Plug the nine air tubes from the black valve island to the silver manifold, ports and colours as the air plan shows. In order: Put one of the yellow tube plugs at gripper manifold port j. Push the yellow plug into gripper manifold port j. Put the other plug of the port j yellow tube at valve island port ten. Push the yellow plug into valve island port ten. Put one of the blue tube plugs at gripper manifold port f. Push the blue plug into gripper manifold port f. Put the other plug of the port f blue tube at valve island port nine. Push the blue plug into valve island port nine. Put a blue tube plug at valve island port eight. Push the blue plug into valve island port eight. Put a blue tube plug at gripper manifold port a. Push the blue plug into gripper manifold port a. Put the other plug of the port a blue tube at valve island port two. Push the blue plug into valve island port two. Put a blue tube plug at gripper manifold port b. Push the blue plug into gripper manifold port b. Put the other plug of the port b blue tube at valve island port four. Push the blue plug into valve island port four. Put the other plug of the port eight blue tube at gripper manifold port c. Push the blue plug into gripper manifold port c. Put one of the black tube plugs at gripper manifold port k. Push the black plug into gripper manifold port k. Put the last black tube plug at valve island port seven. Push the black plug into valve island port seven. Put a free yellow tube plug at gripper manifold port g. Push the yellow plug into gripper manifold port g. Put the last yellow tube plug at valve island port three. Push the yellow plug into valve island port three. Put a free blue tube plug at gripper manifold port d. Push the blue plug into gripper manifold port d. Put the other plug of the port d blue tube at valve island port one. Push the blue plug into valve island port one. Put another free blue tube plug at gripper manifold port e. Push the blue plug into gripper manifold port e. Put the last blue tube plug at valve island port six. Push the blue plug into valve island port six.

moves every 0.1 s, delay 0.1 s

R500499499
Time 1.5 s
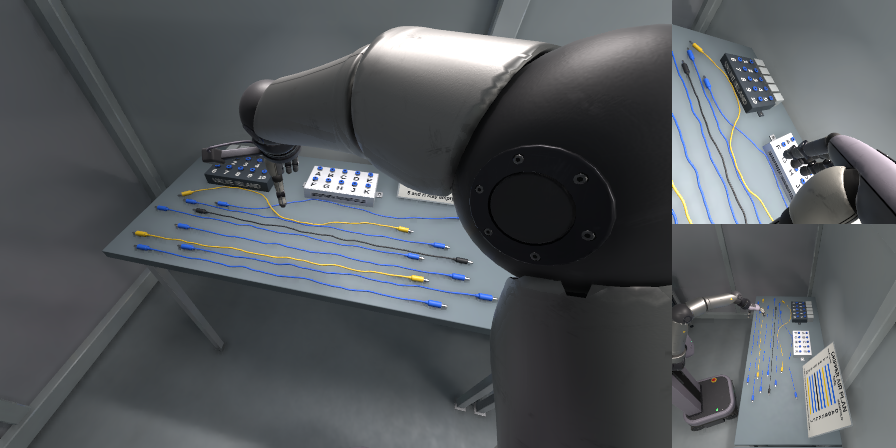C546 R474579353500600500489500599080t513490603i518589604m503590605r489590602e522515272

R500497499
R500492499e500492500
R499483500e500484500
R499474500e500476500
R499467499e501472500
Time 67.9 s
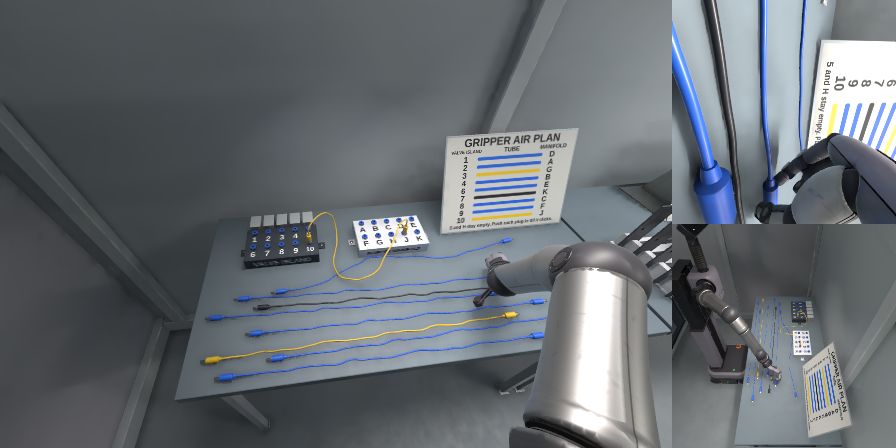C546 R620667362570571507490500600010t513523604i513556605m505537562r492534555e578572297

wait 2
R499500500
hold
Rt501504500i500497500
hold
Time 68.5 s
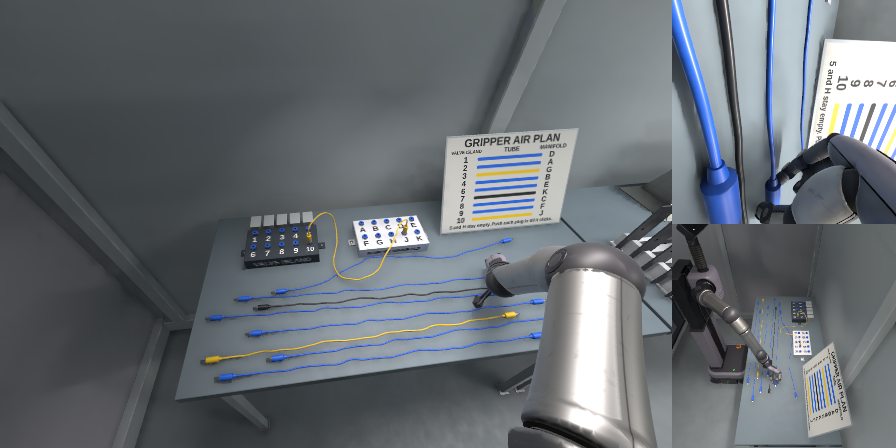C546 R620667362571570507490500600010t512523604i512555605m505537562r492534555e577573298

Rt501505500i501496500
Rt501504500i501495500
Rt500504500
Rt500504500i500495500
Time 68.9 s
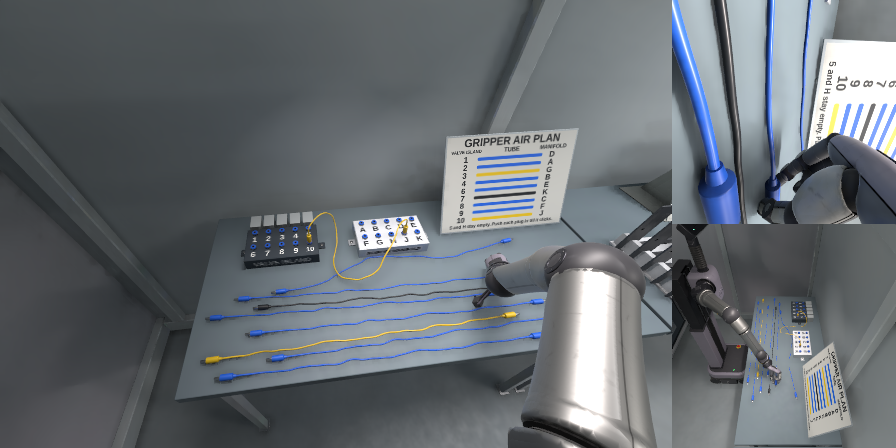C546 R620667362571570507490500599005t512528604i513553606m505537562r492534555e577573298

Rt501500500i500497500
Rt501505498i501494498
Rt501509497i502489496m500500497r500500498
Rt501513496i502486495
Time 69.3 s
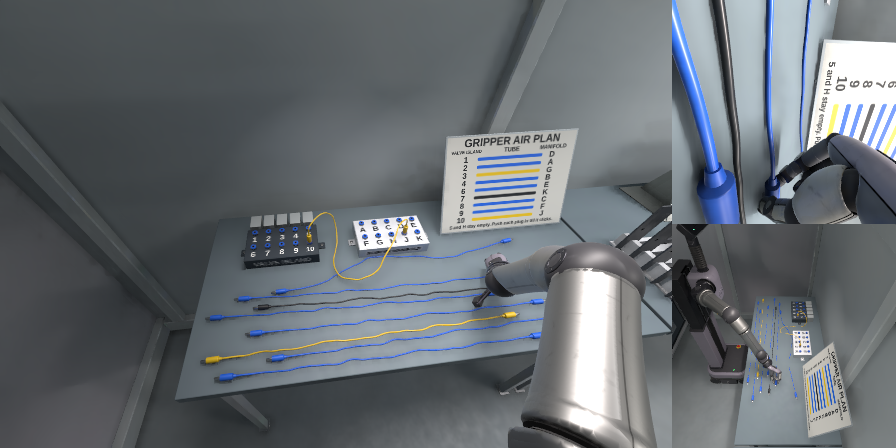C546 R620667362571570507490500599003t513528605i513552606m505537562r492534555e577573298

Rt501512496r500500497
Rt501512496m500500497
Rr500500498
Rm500500497r500500498
hold
Rm500500497r500500498
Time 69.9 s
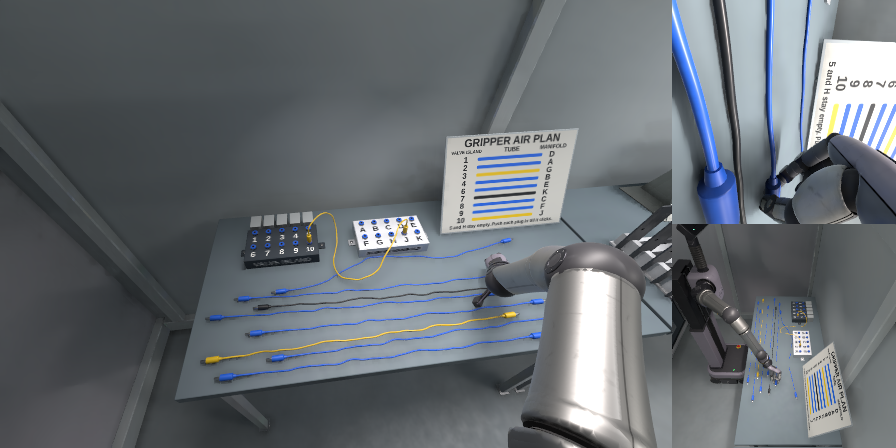C546 R620667362571570507490500599002t513530604i513551605m506537557r492534551e577573298

R500499498
R499491498500500501500m500500498r500500498
R498481498501501502500
R494467499502503507500t501510497i502489496m500501498r500501498
R487457497503505513500t501506498i501493498
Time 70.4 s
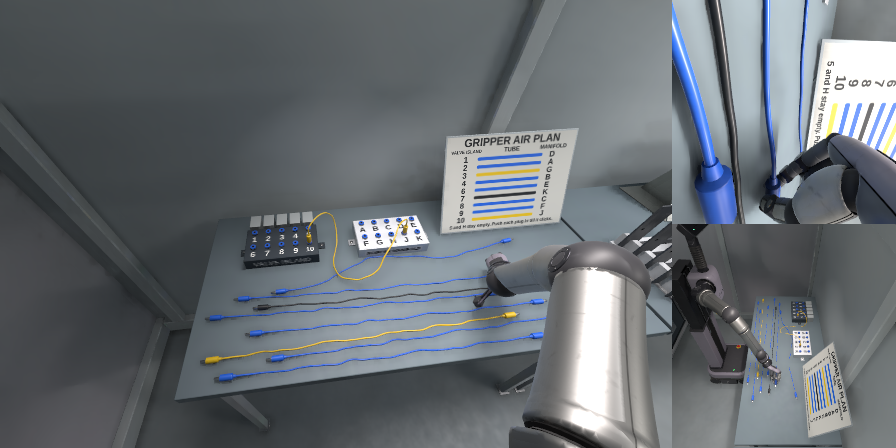C546 R619666362570571507490500600002t513530604i513551605m506537554r492534549e578571297

R475454492505506518500t501505498i501494498m500501500
R462457487506507522500m500500502r500501500
R449464481506508523500t501507498i501493498e511456473
R441469478506508523500t500508498i501492498m500499501e509461473
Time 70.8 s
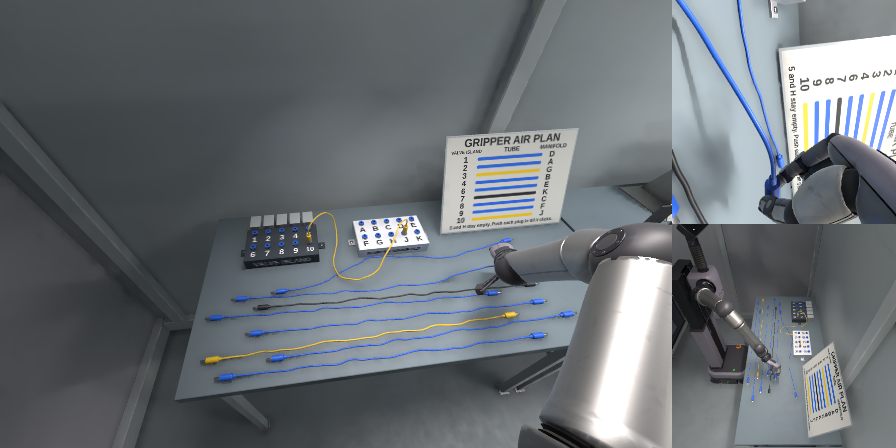C546 R613654360559581507496495600003t513529604i513551605m506538553r492535548e581557292

R436473476505508523500t501510497i502490497m500500499e509467473
R434474475505508523500t501511497i502489496r500501499
R433475475505508524500t501512496i502488495
R434476474506508524500i502487496m500500499
